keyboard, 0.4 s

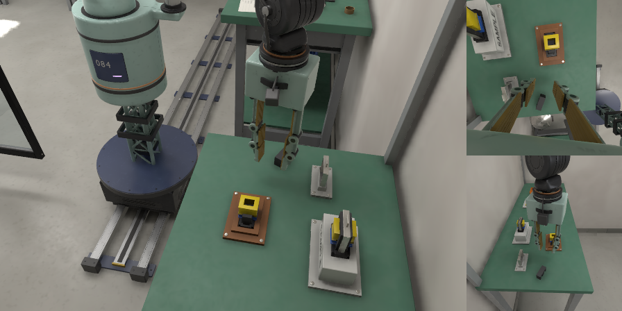R 95 577 596, 0 100 -2, -90 1 44, 52. Camera 676, 1 70 71, 100 -1 0

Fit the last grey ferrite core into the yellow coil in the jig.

> d30 f16 w58 e8
